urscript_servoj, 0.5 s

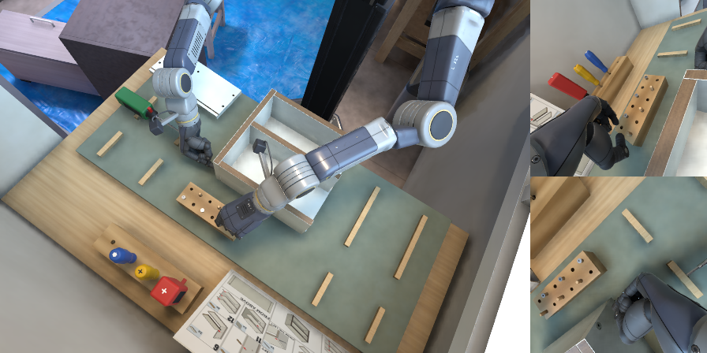R joints 31 47 -64 62 61 -67 94, 581 -69 72, 0 87 -50, 33 -47 -82, 0, tips 21 44 80, 17 48 125, 6 43 74, -10 40 67, -22 39 60. L joints 15 60 -64 50 54 -52 -5, 671 81 111, 0 0 -100, -85 53 0, 8, tips 18 -30 106, 18 -62 107, 6 -44 74, -10 -40 66, -21 -39 59. Torso joints 683. Base. Camera 800 183 840, -33 -14 -93, -55 83 7
servoj([0.5365, 0.8123, -1.1238, 1.0798, 1.0604, -1.1744, 1.6447]) # right
rq_move(255) # right
set_thumb([0.021, 0.044, 0.080]) # right
set_index([0.017, 0.048, 0.125]) # right
set_middle([0.006, 0.043, 0.074]) # right
set_ring([-0.010, 0.040, 0.067]) # right
set_little([-0.022, 0.039, 0.060]) # right
servoj([0.2678, 1.0534, -1.1221, 0.8669, 0.9367, -0.9017, -0.0823]) # left
rq_move(235) # left
set_thumb([0.018, -0.030, 0.106]) # left
set_index([0.018, -0.062, 0.107]) # left
set_middle([0.006, -0.044, 0.074]) # left
set_ring([-0.010, -0.040, 0.066]) # left
set_little([-0.021, -0.039, 0.059]) # left
set_torso([0.683])
set_base([0.000, 0.000, 0.0000])

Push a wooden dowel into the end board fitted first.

servoj([0.5364, 0.8111, -1.1234, 1.0761, 1.0611, -1.1720, 1.6407]) # right
set_thumb([0.021, 0.044, 0.081]) # right
set_index([0.016, 0.048, 0.125]) # right
set_little([-0.023, 0.039, 0.060]) # right
servoj([0.2630, 1.0357, -1.1213, 0.8448, 0.9370, -0.8676, -0.1006]) # left
rq_move(229) # left
set_thumb([0.018, -0.029, 0.106]) # left
set_index([0.018, -0.065, 0.107]) # left
set_middle([0.006, -0.044, 0.075]) # left
set_ring([-0.010, -0.040, 0.067]) # left
set_little([-0.021, -0.039, 0.060]) # left
set_base([0.000, 0.000, -0.0003])
